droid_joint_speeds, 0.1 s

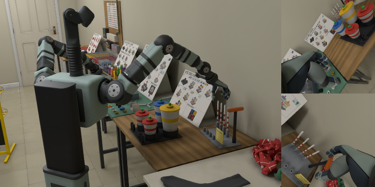R joints 151 33 -20 87 25 -13 -6, 493 -582 254, -3 -3 -100, 65 -76 1, 59, tips 12 3 105, 20 76 105, 5 75 106, -8 34 55. L joints 139 31 28 105 12 -16 -62, 534 140 228, 3 1 -100, -64 77 -1, 54, tips 13 -6 104, 18 -72 106, 3 -73 105, -10 -73 102. Torso joints 751. Base. Camera -1095 -905 813, 85 42 -31, 43 -90 -5

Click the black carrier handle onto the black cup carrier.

[-0.36, 0.38, -0.07, -0.90, -0.32, -0.38, -0.29, 0.26, 0.000, 0.000, 0.000, 0.000, 0.000, 0.000, 0.000, 0.000, 0.000, 0.000, 0.000, 0.000, 0.00, 0.00, 0.00, 0.00, 0.00, 0.00, 0.00, 0.33, 0.000, 0.000, 0.000, 0.000, 0.000, 0.000, 0.000, 0.000, 0.000, 0.000, 0.000, 0.000, 0.000, 0.000, 0.000, 0.00]
